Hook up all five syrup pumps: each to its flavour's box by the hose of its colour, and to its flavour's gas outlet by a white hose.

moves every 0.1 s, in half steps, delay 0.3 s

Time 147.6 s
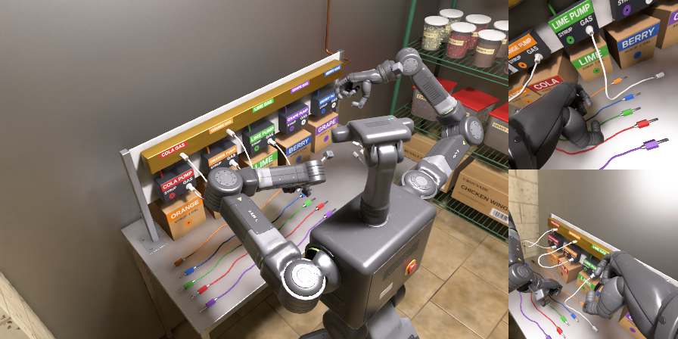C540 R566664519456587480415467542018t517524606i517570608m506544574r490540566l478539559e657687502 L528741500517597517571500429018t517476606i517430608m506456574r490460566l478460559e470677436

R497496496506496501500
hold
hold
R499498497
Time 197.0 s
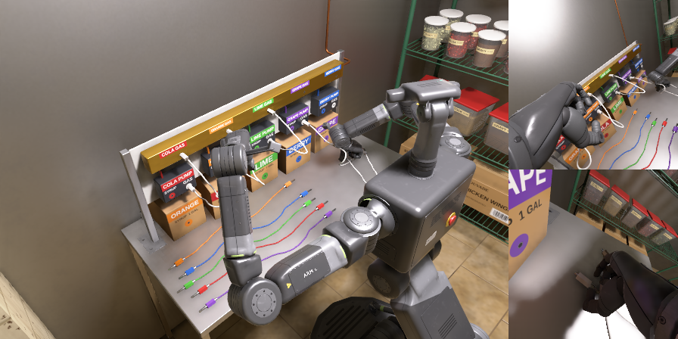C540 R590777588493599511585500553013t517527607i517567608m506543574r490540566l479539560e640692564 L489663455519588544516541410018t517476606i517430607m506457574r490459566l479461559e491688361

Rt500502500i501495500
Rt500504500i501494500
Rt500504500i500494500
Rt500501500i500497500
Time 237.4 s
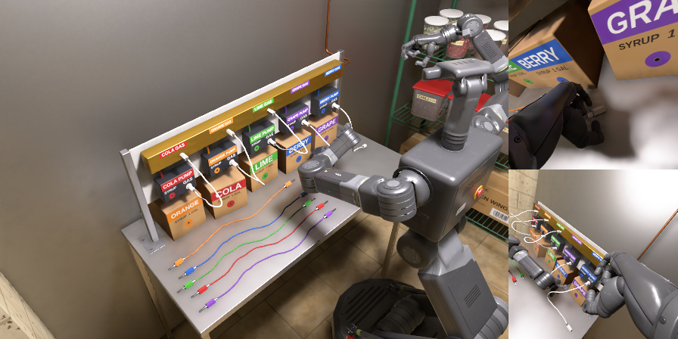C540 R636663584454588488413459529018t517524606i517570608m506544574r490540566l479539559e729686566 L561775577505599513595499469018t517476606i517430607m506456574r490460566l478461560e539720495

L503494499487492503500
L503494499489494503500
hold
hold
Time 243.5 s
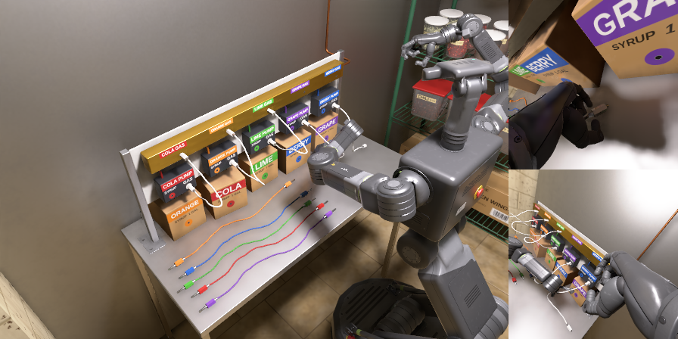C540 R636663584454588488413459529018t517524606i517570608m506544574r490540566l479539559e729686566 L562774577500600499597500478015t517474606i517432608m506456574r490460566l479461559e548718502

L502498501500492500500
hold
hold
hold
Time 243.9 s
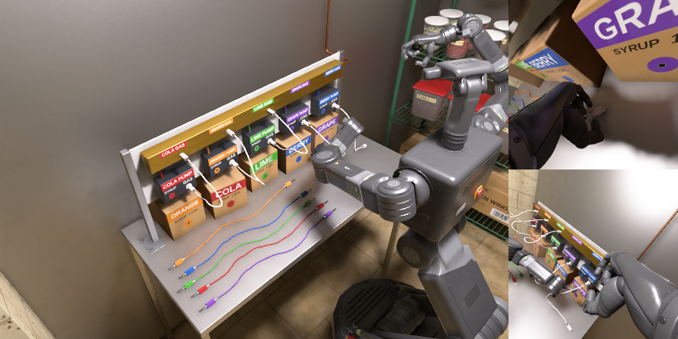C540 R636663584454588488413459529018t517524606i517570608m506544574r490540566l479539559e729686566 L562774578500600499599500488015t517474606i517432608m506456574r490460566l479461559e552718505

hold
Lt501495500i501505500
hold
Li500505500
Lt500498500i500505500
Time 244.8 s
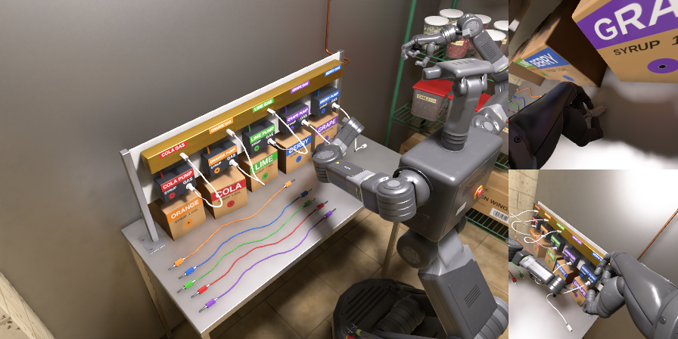C540 R636663584454588488413459529018t517524606i517570608m506544574r490540566l479539559e729686566 L562774578500600499599500490008t518470606i518437608m506456574r490460566l479461559e553718505

Lt500497499i500504498m500500499r500500499
Lt501494497i501506496m500500497r500500497l500500498
Lt501493497i501507496
Li501507497m500500497r500500497l501500497
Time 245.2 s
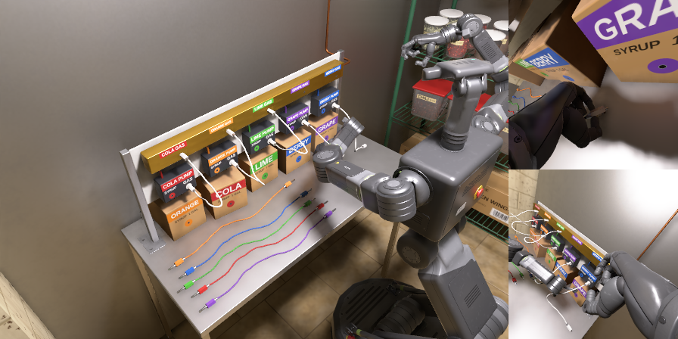C540 R636663584454588488413459529018t517524606i517570608m506544574r490540566l479539559e729686566 L562774578500600499599500490004t518468607i519442609m506456574r490460566l479461559e553718505

Lm500500497r500500497
Lm500500497r500500497l501499497
Lt500494497m500500497r500500497
hold
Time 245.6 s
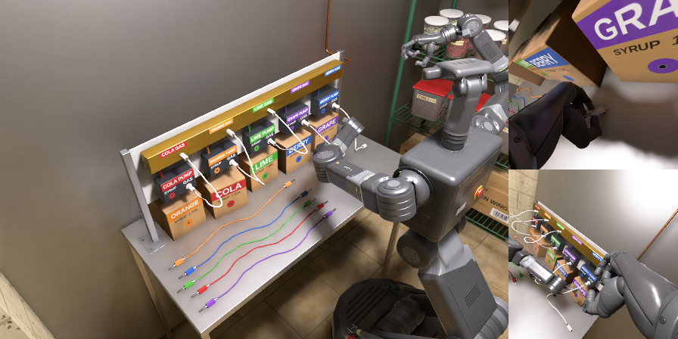C540 R636663584454588488413459529018t517524606i517570608m506544574r490540566l479539559e729686566 L562774578500600498599500490003t518467606i518442608m506456571r490460563l479461557e553718505

Lm500500497r500499497l500500498
hold
Lm500500497l500500498
Lt501492496i502509495m500499498r499499499l500499499
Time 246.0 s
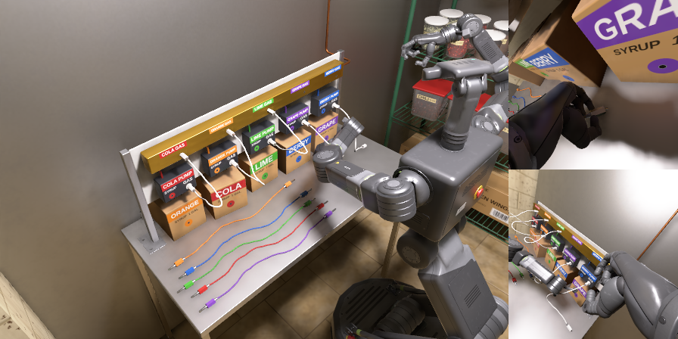C540 R636663584454588488413459529018t517524606i517570608m506544574r490540566l479539559e729686566 L562774578500600499599500490002t518466606i518442608m506456567r491460560l479460554e553718505

Lt502488494i503514492r499498499
Lt502485492i504516490
Ll500499499
Lm500500499r500499499
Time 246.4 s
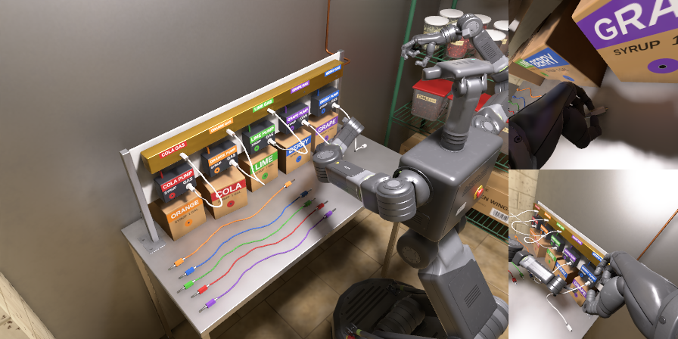C540 R636663584454588488413459529018t517524606i517570608m506544574r490540566l479539559e729686566 L562774578500600499599500490003t518466606i518442608m506456564r490459557l479459552e553718505

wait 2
L500504496510506498500t501486493i503515491
L500510491520512497500t501487493i503514492
L499514488522514496500t501488494i503513493e454514467
L501514489523516494500t501489494i502512493
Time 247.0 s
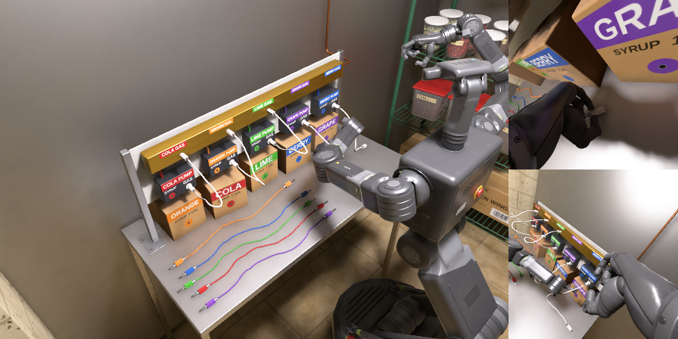C540 R636663584454588488413459529018t517524606i517570608m506544574r490540566l479539559e729686566 L562774578500600499599500490003t518466606i518442608m506455563r490457556l478458551e553718505

L502512492523516494500t501489495
L502514492522514496500t501490495i502511494
L501510494514510498500
L502504496505504498500
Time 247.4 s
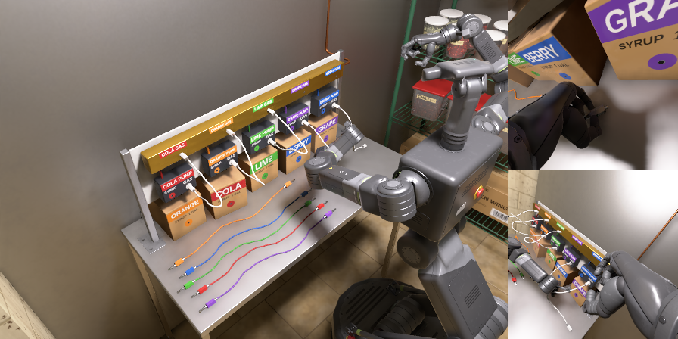C540 R636663583454588488413459529018t517524606i517570608m506544574r490540566l479539559e729686566 L562776577503599513598500480002t518466606i518442608m506455563r490457556l478458551e544721499

hold
hold
hold
Lt501489495i502512494
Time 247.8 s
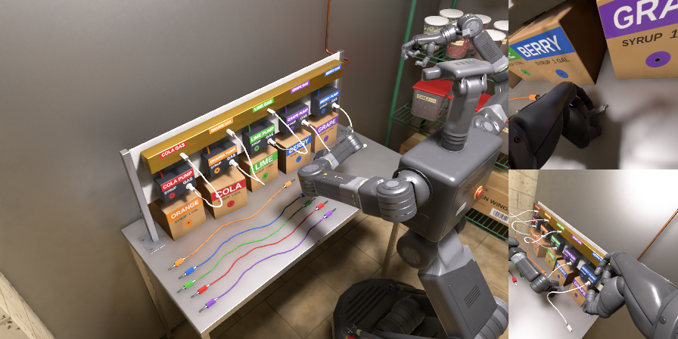C540 R636663583454588488413459529018t517524606i517570608m506544574r490540566l479539559e729686566 L563778577506597524596500473002t518466606i518443608m506455563r490457556l478458551e539723494

Lt501485492i503515491
hold
Lt502485492
hold
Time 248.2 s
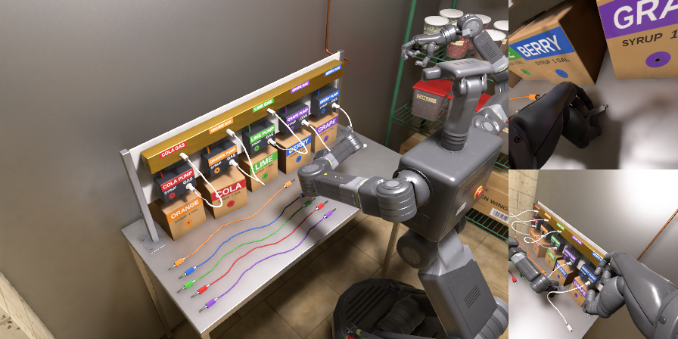C540 R636663584454588488413459529018t517524606i517570608m506544574r490540566l479539559e729686566 L563778577506597524596500474002t518466606i518443608m506455563r490457556l478458551e539723494

hold
L510496485
L522492471
L528490463
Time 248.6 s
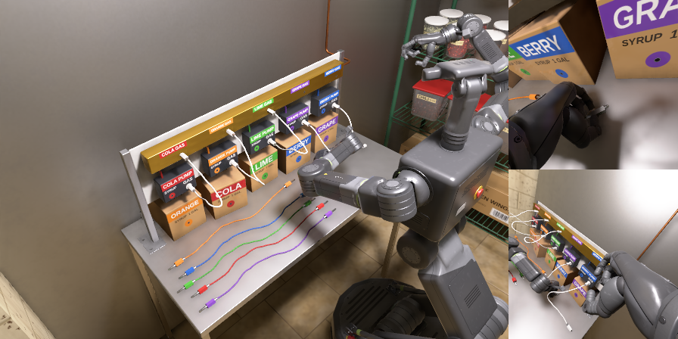C540 R636663584454588488413459529018t517524606i517570608m506544574r490540566l479539559e729686566 L563778577507597524596500473002t518466606i519443608m506455563r490457556l478458551e539723494

L531488462e497500496
L535486457e498498499
L538480452
L540478449
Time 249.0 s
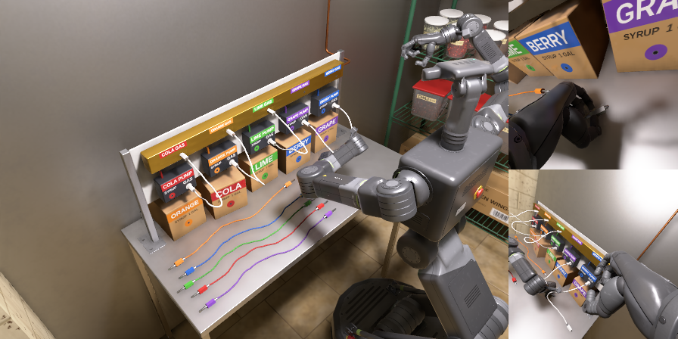C540 R636663584454588488413459529018t517524606i517570608m506544574r490540566l479539559e729686566 L568777571506597524596500473002t518466606i519443608m506455563r490457556l478458551e538724493

L540472449
L537464449499498497500
L534452452499496493500e497478510
L523434460499490488500i503516490e486444518
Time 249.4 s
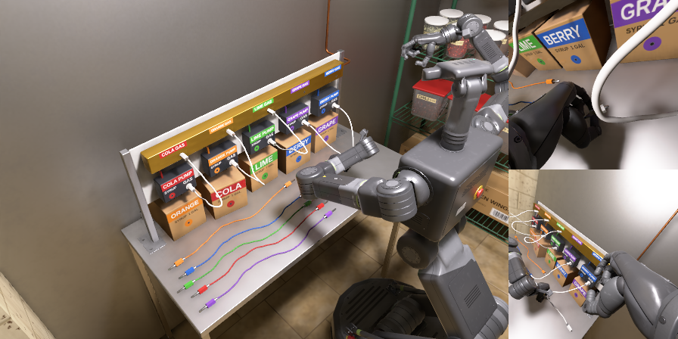C540 R636663584454588488413459529018t517524606i517570608m506544574r490540566l479539559e729686566 L576773562506597524596500473002t518466606i519443608m506455563r490457556l478458551e537725492

L510416471500484482500e479416519
L489400490499478475500e470400509
L471394508499476472500e465392498
L459394522499476470500e467390490
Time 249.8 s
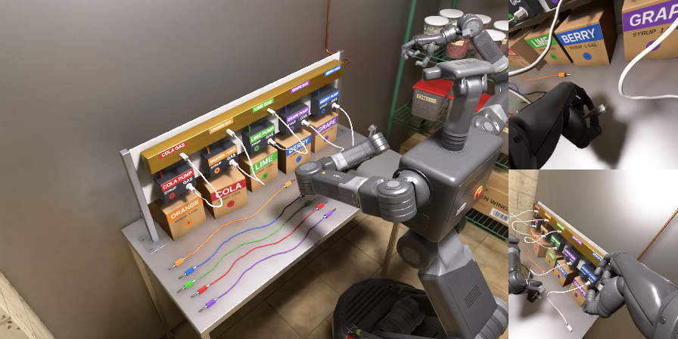C540 R636663583454588488413459529018t517524606i517570608m506544574r490540566l479539559e729686566 L582762553511596524597494478002t518466606i518443608m506455563r490457556l478458551e536720493

L454398528499476470500e470390480
L453400530502474470500e478406477
L454404528502474470500e481420472
L461420523504474471500e485450477
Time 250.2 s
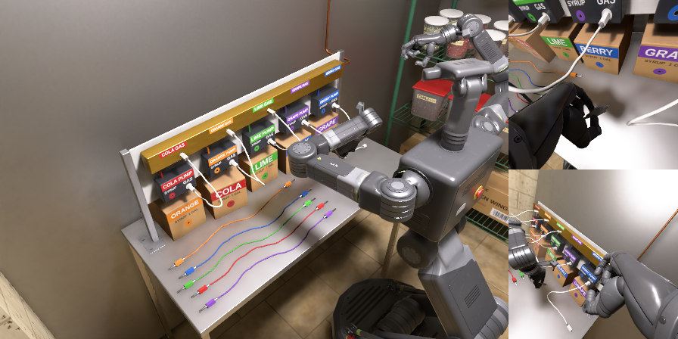C540 R636663584454588488413459529018t517524606i517570608m506544574r490540566l479539559e729686566 L577740555525593527597475495002t518466606i518443608m506455563r490457556l478458551e529699493

L466430518507474472500e488472480
L471440512510474471500e487492482
L472438510512474472500e486488479
L475444510511474474500e489492483
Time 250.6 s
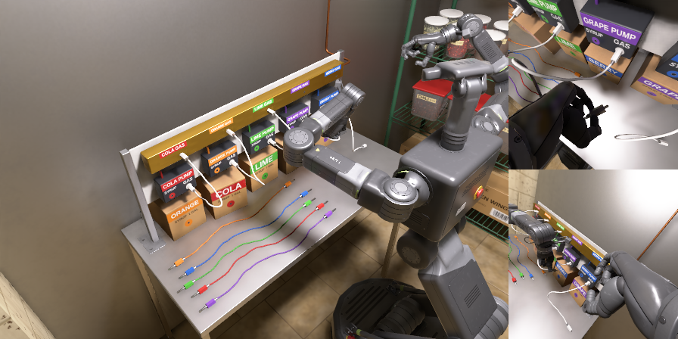C540 R636663584454588488413459529018t517524606i517570608m506544574r490540566l479539559e729686566 L569722561538585535589455512002t518466606i518443608m506455563r490457556l478458551e525682487

L476442508511472474500e491492486
L479444505511474474500
L479446505509474473500
L482446504509474473500
